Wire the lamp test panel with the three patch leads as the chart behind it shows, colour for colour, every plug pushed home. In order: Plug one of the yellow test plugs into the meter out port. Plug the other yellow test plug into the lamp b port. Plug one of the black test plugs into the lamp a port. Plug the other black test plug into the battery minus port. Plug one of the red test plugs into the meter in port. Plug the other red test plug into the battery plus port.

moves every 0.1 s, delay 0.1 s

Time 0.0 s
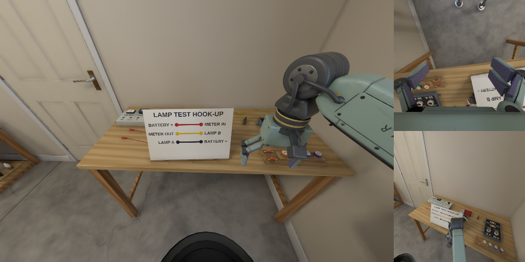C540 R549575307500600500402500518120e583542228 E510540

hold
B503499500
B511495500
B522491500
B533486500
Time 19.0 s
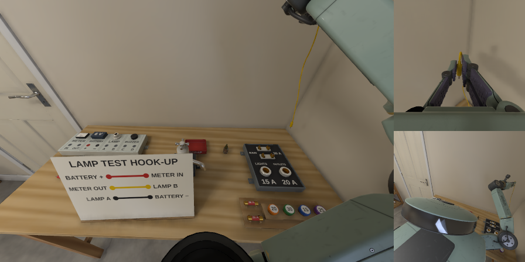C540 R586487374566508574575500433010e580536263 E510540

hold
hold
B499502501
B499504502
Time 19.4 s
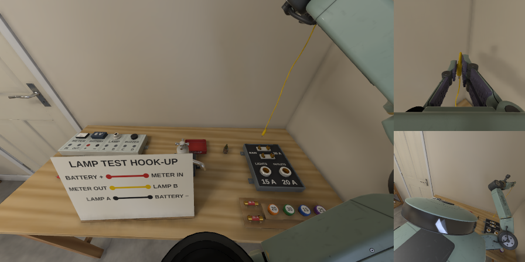C540 R586487374566508574575500433010e580536263 E510540

B499507503
B500510504
B499513505
B499516507
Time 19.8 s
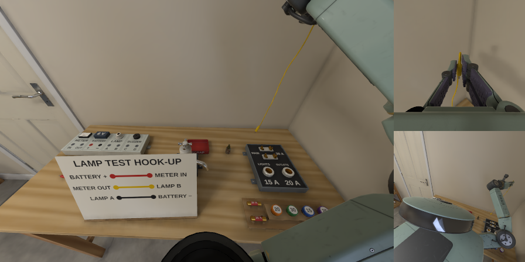C540 R586487374566508574575500433010e580536263 E510540

B498518508
B498521509
B498523510
B498526511
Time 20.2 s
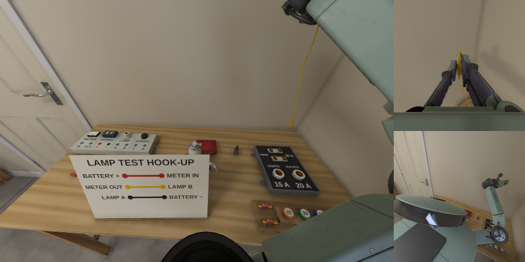C540 R586487374566508574575500433010e580536263 E510540

B497529513
B497531513
B497534515
B497535515
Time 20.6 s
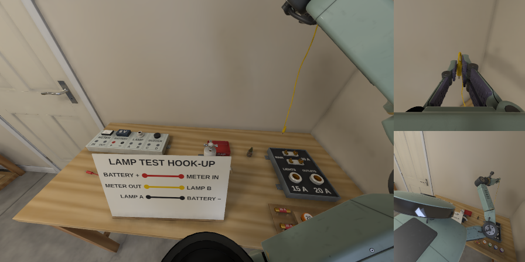C540 R586487374566508574575500433010e579536263 E510540

B496537516
B496539517
B496541518
B496542518
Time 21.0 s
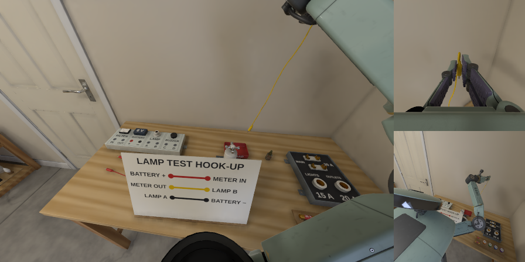C540 R586487374566508574575500433010e580536263 E510540

B496544519
B495544519
B495545519
B495546520
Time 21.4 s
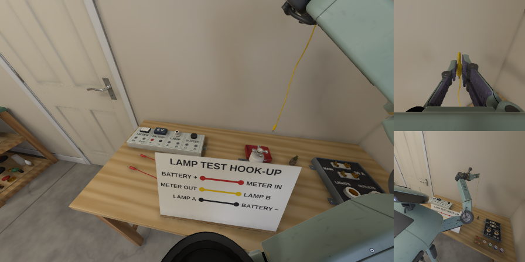C540 R586487374567508574575500433010e580536263 E510540

B496547521
B495548521
B495548521
B495548521
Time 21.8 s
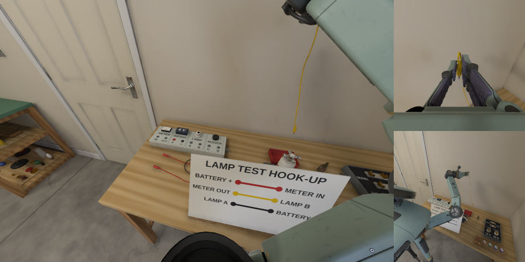C540 R586487374566508574575500433010e576536264 E510540

B496547520
B495547520
B495546520
B495545520
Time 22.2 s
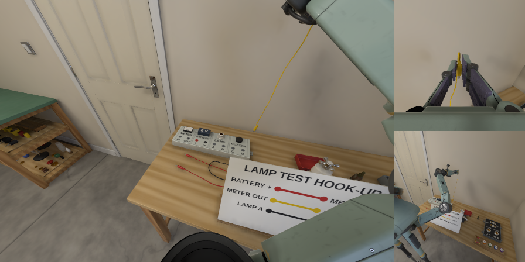C540 R586487374567508574575500433010e580536263 E510540

B496545520
B496544519
B496544519
B496541518
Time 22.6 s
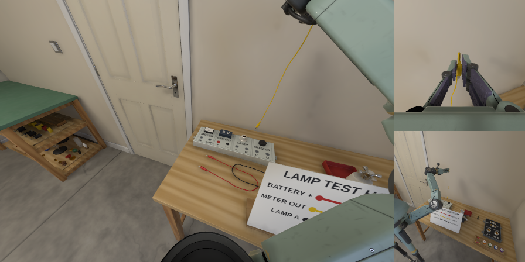C540 R586487374567508574574500433010e579536263 E510540

B496540517
B496539516
B496537516
B497534515
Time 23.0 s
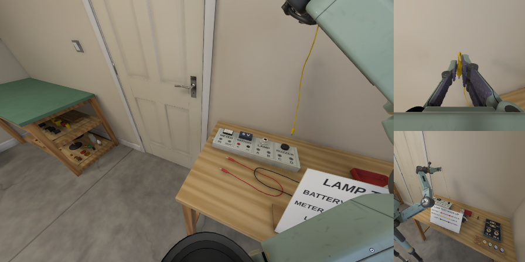C540 R586487374567508574574500433010e580536263 E510540

B497532514
B497530513
B497528512
B498526511
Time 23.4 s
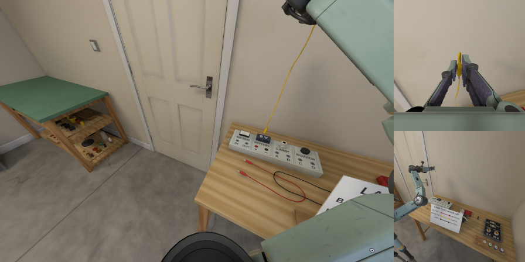C540 R586487374567508574575500433010e580536263 E510540

B498523510
B498520509
B498517508
B499515506
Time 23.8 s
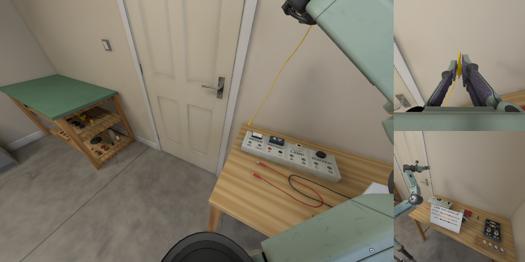C540 R586487374567508574574500433010e580536263 E510540

B499512505
B499509504
B500506503
hold
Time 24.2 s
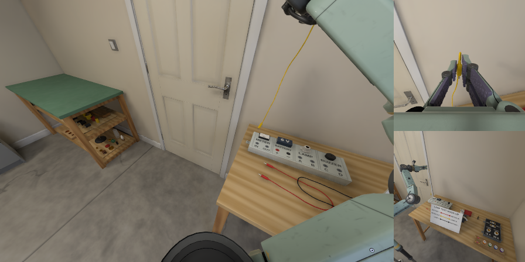C540 R586487374567508574574500433010e580536263 E510540

hold
hold
hold
hold
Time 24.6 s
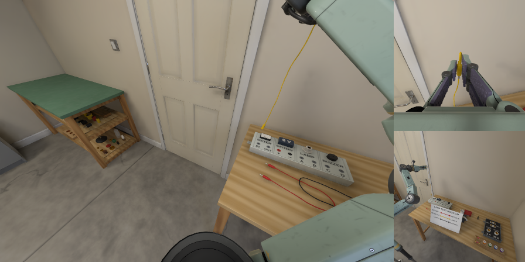C540 R586487374567508574574500433010e580536263 E510540

hold
hold
E497500
E479498
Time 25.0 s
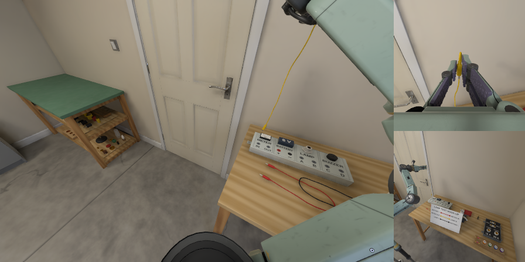C540 R586487374566508574575500433010e580536263 E510540

E449496
E414493
E386491
E374490
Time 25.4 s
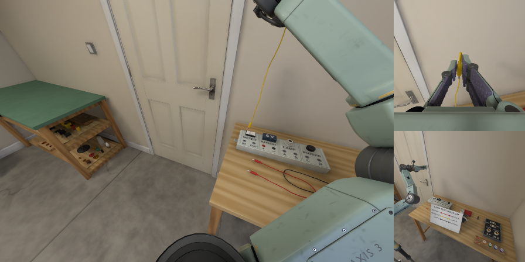C539 R562488385554508584584500446010e573536276 E501539

E381490
E407492
E443495
hold
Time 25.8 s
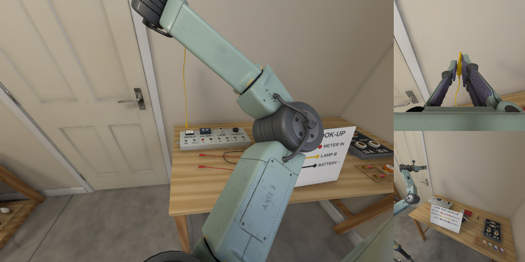C537 R478489396507508599600500493010e540537305 E473536

hold
hold
hold
hold
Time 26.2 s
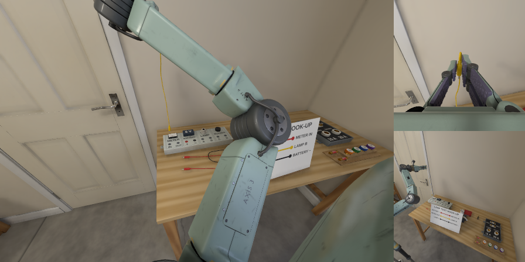C536 R462489393498508600600500502010e533537308 E467536

hold
hold
hold
hold
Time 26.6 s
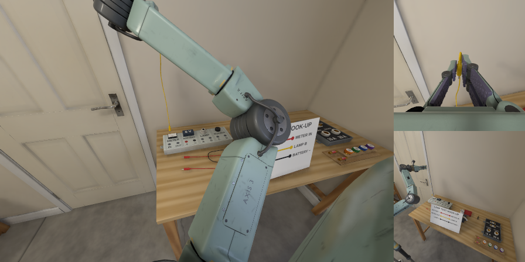C536 R462489393498508600600500502010e533537308 E467536

hold
hold
hold
hold
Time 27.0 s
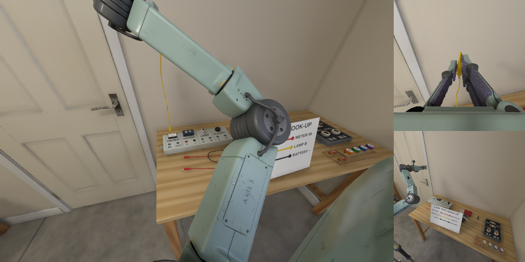C536 R462489393498508600600500502010e533537308 E467536

hold
hold
hold
hold
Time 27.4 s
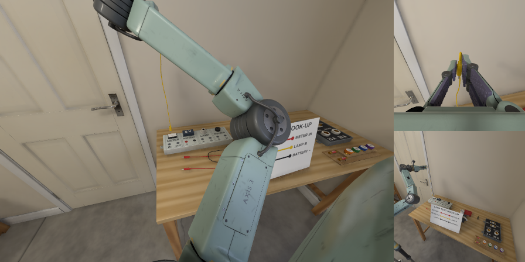C536 R462489393498508600600500502010e533537308 E467536

hold
R505500488501502500500
R510501474501504501500
R515501459502505502500
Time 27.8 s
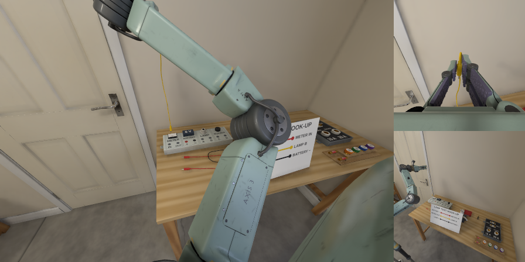C536 R463489392499507600600500501010e533537308 E467536

R517503451502505502500
R516505447501505501500
R515507445500504501500
R512510444500502502500
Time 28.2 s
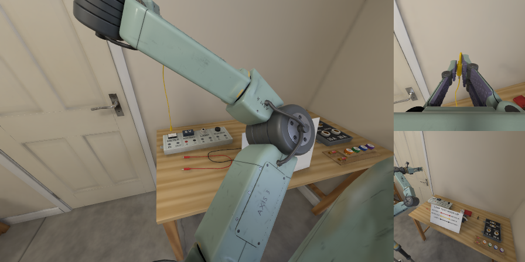C536 R469490372505504600600502495010e541537301 E467536

R508516445499498502500
R501524450496494500500
R494533457494489498500
R486542473492486496500e514520498
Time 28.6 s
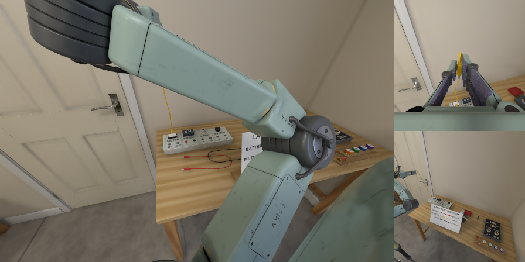C536 R472497350502505600600504498010e548539297 E467536

R480549490490485494500e515520496
R477554504490485492500e511523500
R478554514490487491500e506527508
R481552521492490490500
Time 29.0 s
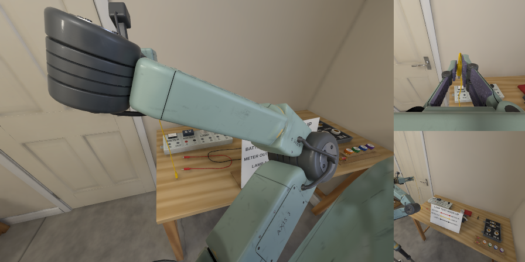C536 R464516344483517597598497518010e553548296 E467536

R484551524493492490500
R487550526495494491500
R489551529496494491500
R491550530497494492500
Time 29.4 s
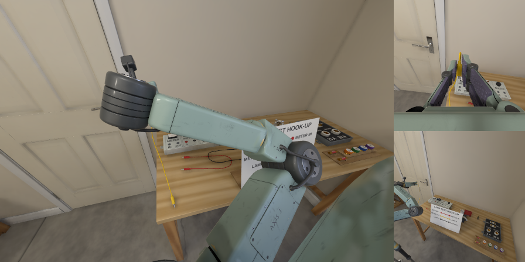C536 R458537353475530592594486530010e554559300 E467536

R494549530497495494500
R498549530498495496500
R502549530500494497500
R506548530501494499500
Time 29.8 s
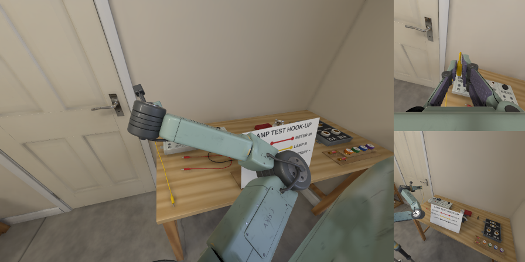C536 R455558366471536589590479538010e555571302 E467536

R510549530502493502500e514550481
R515549528503492505500e515560472
R520548526504491508500e511569465
R522544523504491510500
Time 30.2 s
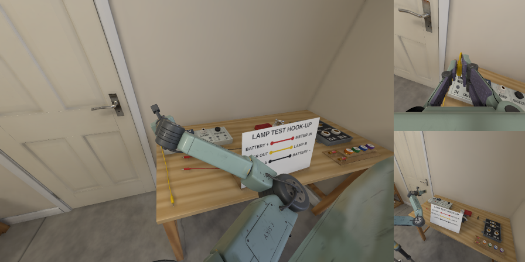C536 R458578378461533586586479547010e560592295 E467536

R523542522504492511500
R524540520504492512500
R523537517503493512500e507521468
R520533514503494511500e508506476
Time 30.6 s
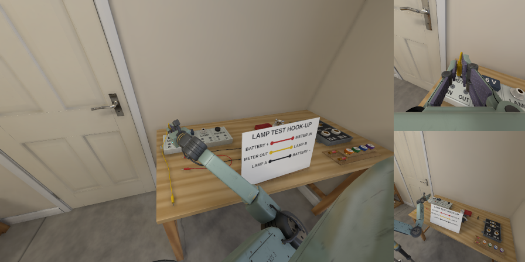C536 R467596387446521582582489556010e562615279 E467536

R517531511502495510500e509496484
R513526508501497508500
R509520506501498505500
R504511503
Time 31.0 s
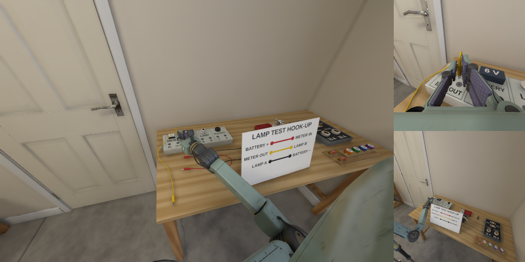C536 R474609391439510578579499562010e565615272 E467536

R501504501
hold
hold
hold
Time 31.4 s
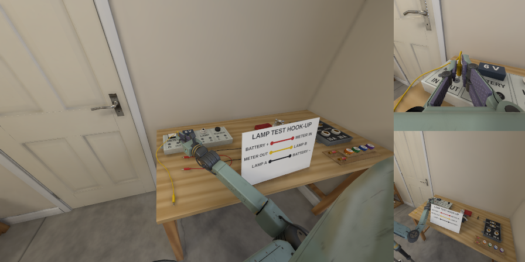C536 R475612392438509578578500563010e566614271 E467536

R496500499
R494500499
R495502499
R498504500
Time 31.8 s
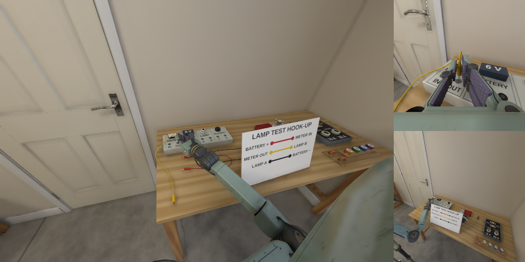C536 R474612392438509578578500563010e565615272 E467536

R499508500
R500510500
R500507500
hold
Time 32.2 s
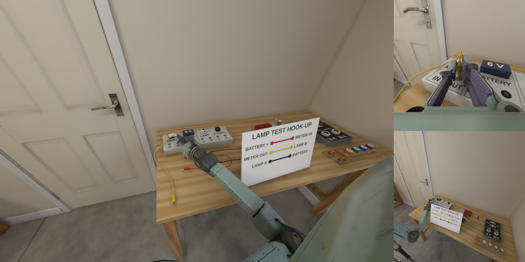C536 R474615392438508578578500562010e564618271 E467536

hold
R500506500
R500511500499500500500
R500514500
R499514500
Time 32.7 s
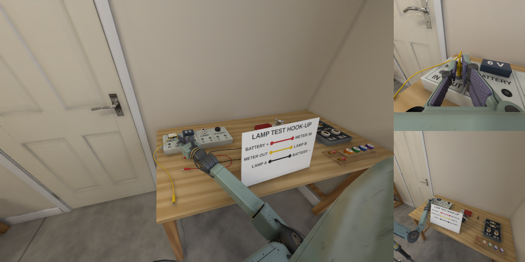C536 R474616392438508578578500563010e564618271 E467536

R499517501
R499518501
hold
hold
